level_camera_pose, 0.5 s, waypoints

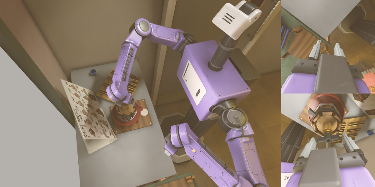R -73 852 465, 9 96 28, -95 0 32, 89. L 162 824 197, 0 100 0, 70 0 71, 47. Base. Camera 1085, 2 86 52, 100 -2 0
R482713366509596528405500532089 L540706299500600500570500571047 B500500500

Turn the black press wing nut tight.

R482714367500600500405500532089
